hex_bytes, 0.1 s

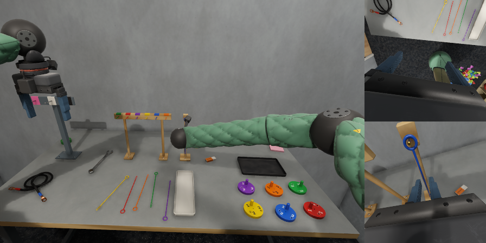R 18 474 862, 11 42 90, 99 0 -12, 20. L -399 218 521, 0 100 0, 99 0 -17, 110. Camera 649, 0 42 91, 100 0 0

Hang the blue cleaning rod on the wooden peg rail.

80F8008247F97F97FCFFF7FB8017FD800800800000
